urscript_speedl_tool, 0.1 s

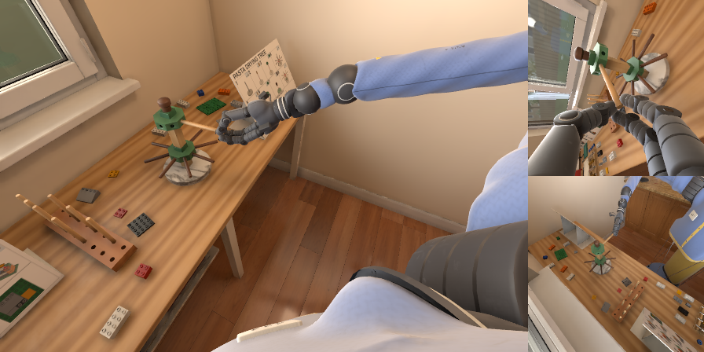R -123 444 549, -89 45 4, 45 88 19, 0, tips 0 -9 176, 15 15 178, -15 4 175. Base. Camera 688, 0 76 65, 100 0 0

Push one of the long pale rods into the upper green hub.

speedl(in_tool([0.007, -0.006, 0.019, 0.00, 0.00, 0.00]), a=5)
rq_move(255)
set_thumb([0.000, 0.000, 0.000])
set_index([0.000, 0.000, 0.000])
set_middle([0.000, 0.000, 0.000])
set_base([0.000, 0.000, 0.00])
